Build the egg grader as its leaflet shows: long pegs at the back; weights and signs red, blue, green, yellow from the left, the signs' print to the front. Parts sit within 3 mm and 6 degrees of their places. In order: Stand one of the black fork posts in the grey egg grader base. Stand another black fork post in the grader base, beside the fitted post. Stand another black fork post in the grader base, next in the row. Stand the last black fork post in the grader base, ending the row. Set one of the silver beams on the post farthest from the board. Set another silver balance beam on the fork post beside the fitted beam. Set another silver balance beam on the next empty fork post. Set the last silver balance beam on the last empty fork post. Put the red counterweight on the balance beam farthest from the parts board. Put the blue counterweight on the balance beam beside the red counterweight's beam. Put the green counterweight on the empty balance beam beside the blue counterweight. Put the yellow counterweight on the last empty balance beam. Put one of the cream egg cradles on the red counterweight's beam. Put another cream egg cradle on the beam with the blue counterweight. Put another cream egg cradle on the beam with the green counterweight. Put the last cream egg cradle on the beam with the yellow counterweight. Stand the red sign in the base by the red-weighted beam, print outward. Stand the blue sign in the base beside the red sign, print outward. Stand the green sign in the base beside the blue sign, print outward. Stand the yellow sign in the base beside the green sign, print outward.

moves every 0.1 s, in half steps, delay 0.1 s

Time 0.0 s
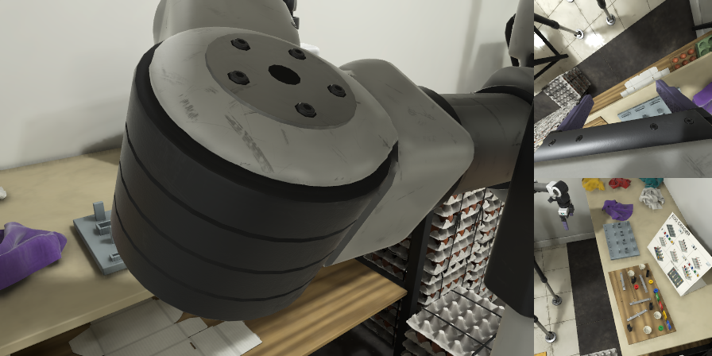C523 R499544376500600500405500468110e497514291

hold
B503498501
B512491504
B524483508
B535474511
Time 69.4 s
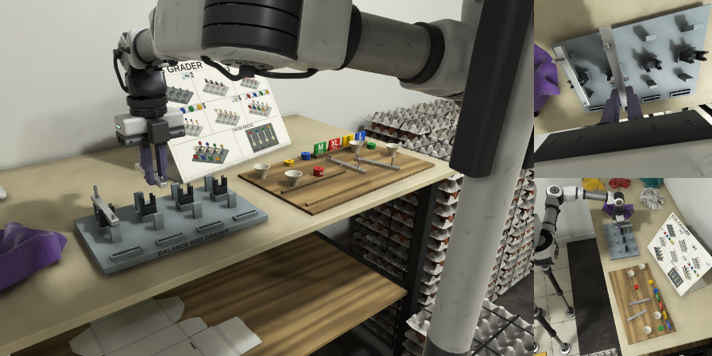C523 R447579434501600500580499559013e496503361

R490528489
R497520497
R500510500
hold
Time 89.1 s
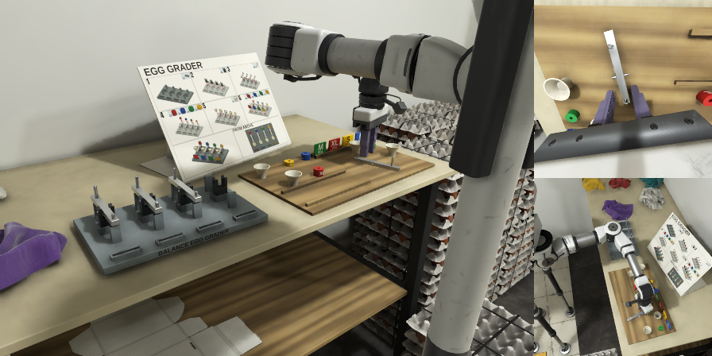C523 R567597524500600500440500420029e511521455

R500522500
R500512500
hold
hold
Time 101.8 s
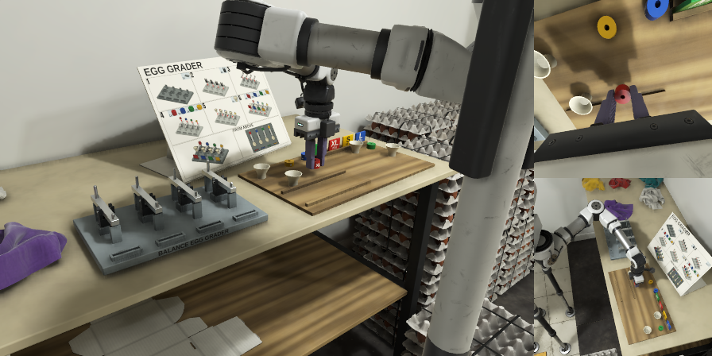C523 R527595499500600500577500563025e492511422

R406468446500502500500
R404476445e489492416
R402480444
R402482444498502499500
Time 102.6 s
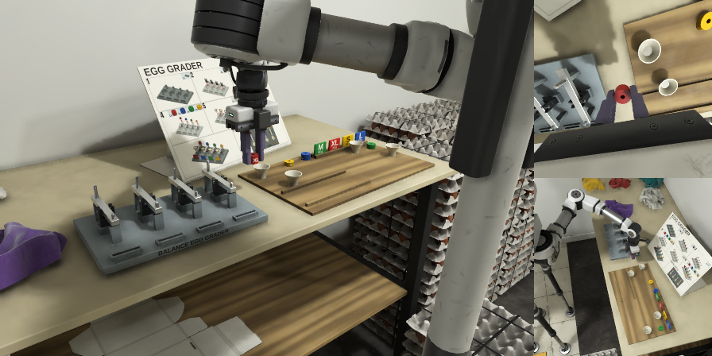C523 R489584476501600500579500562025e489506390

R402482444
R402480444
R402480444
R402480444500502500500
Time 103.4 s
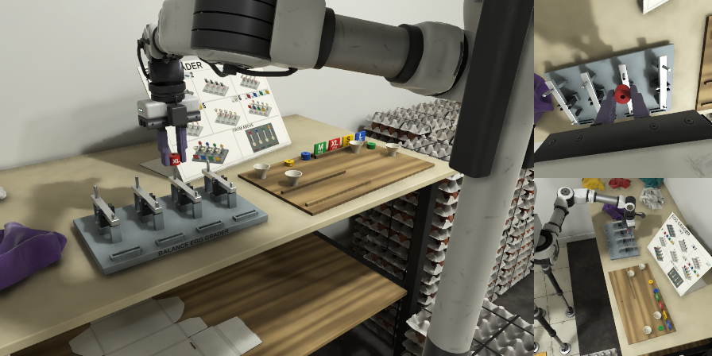C523 R449577453501600499580500560025e491505375

R404482445
R410484447
R415490450500502500500
R427498457
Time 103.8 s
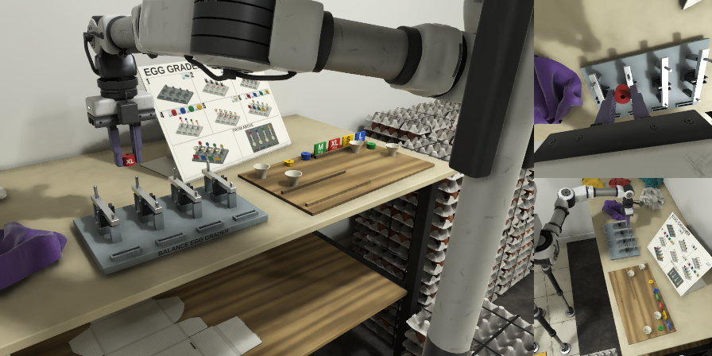C523 R430573442501600499580500560025e491506375

R439508465
R456518476
R471528485499500502500
R487528494
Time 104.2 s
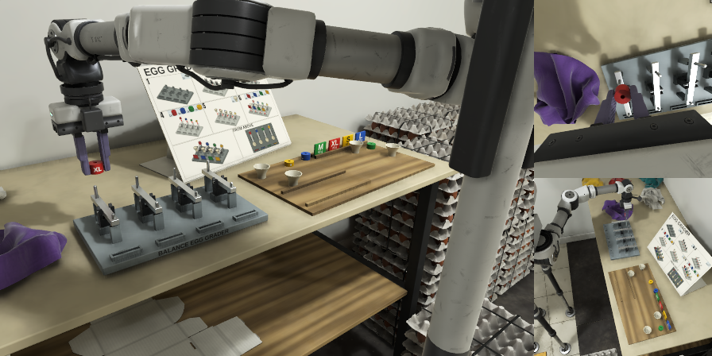C523 R419575435501600499581499559025e489510379

R495520498
R500510500
hold
hold
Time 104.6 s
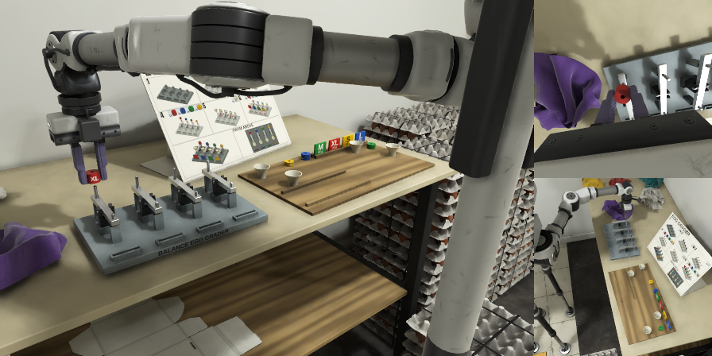C523 R418579435500600499581500559025e489512380

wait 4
R503500499
R503504499
R501508498
R501510498
R501510498
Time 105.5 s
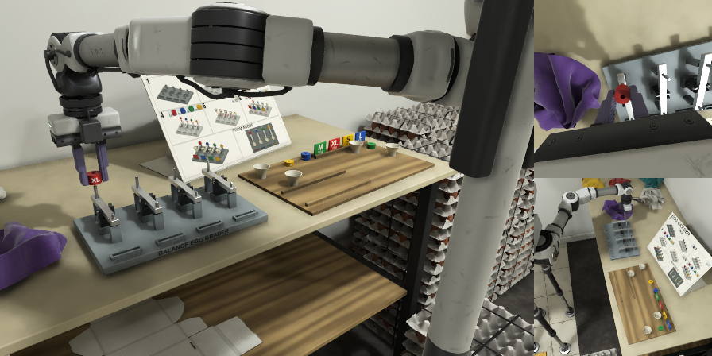C523 R418580435500600499581500559025e489513380

R500510500
R500510500
R500510500
R500510500
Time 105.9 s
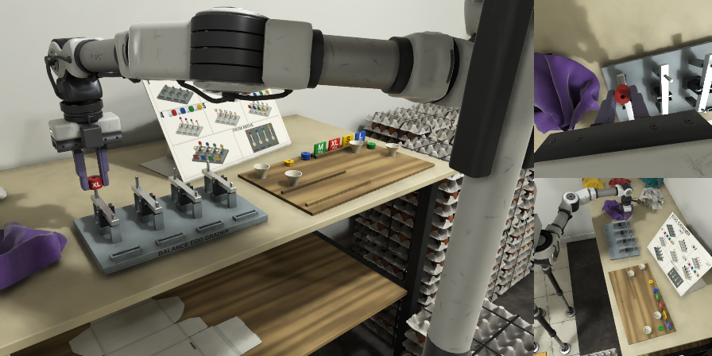C523 R418582434500600499581500559025e489514380

R500510500
R502510501
R502510501
R500510500
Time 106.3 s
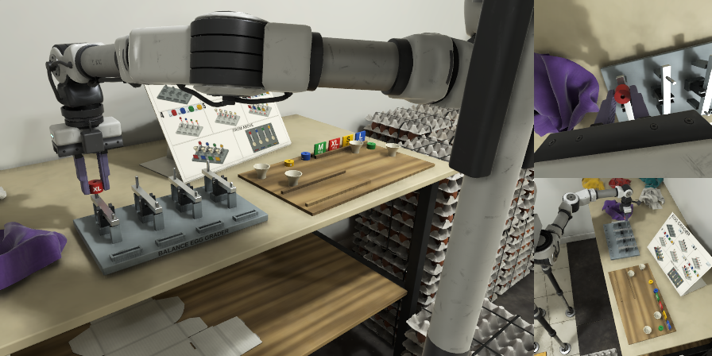C523 R419584435500600499581500559025e489515380

R500512500
R500512500
R500510500
R500506500
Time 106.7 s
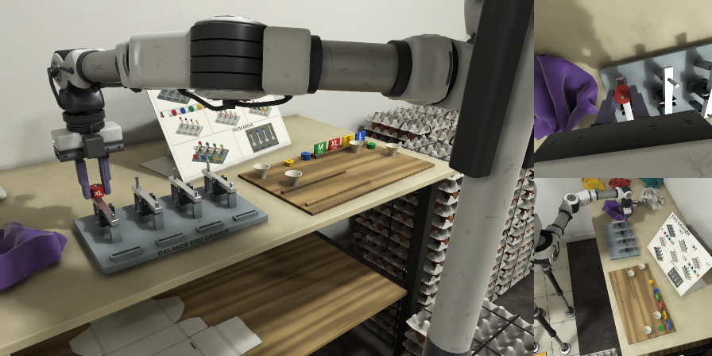C523 R419587435500600499581500559025e489516380

R500504500
hold
hold
R500500500500500500511
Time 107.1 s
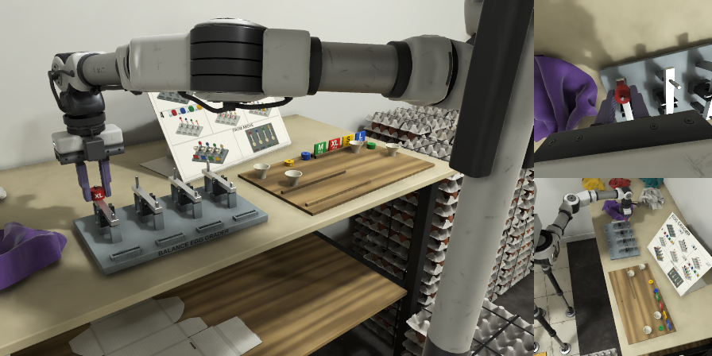C523 R419587435500600499581500559025e489516380

hold
hold
hold
hold
hold
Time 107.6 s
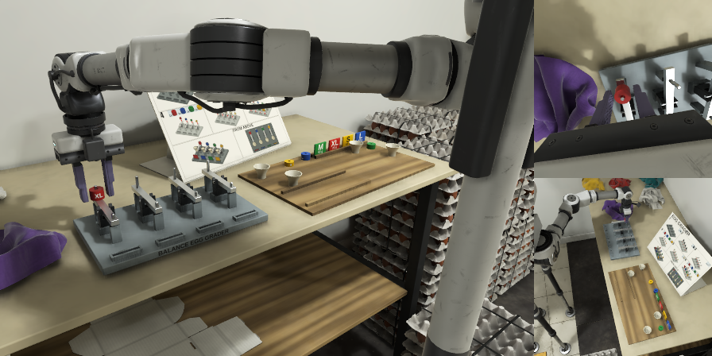C523 R419587435500600499581500559036e489516380

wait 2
R500480500
R503460503500500500506
R521444518500496500500
R544444539500492500500
R566460559500482500500
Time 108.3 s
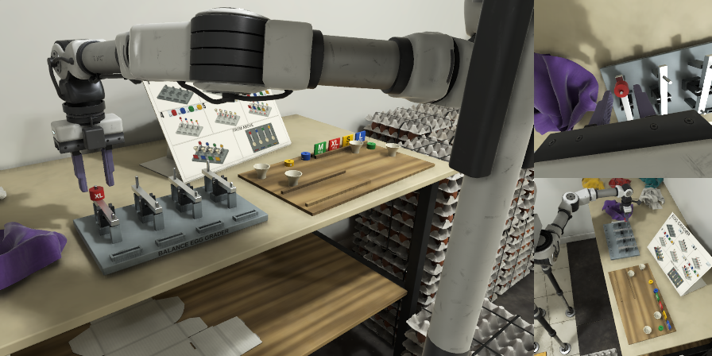C523 R420581436500600499580500560042e489513379

R581482570500474500500
R586498577501472498500
R588500578501472498500
R588504578501474498500
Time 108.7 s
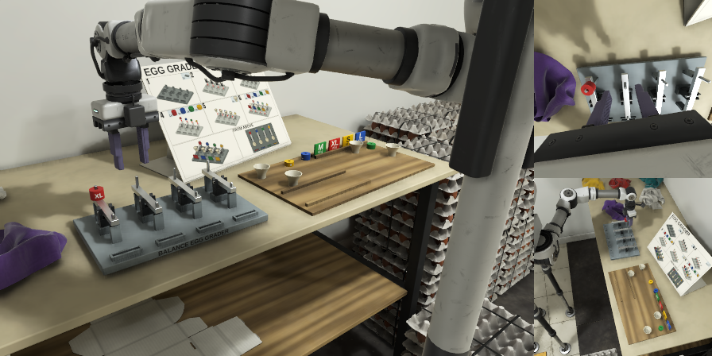C523 R435576449500600499570501571042e490507379

R588504578500474500500
R586504577500474500500
R586504577500474500500e496498540
R586506577501474498500e496500544
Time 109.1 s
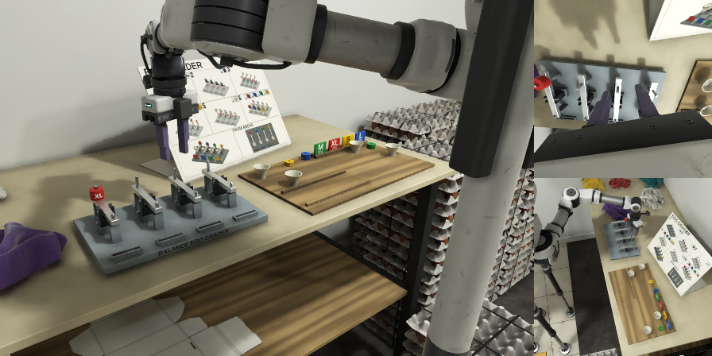C523 R453576465500600499556501583042e490504384

R588506578501474498500
R588504578500474500500
R588504578500474500500
R586504577500474500500
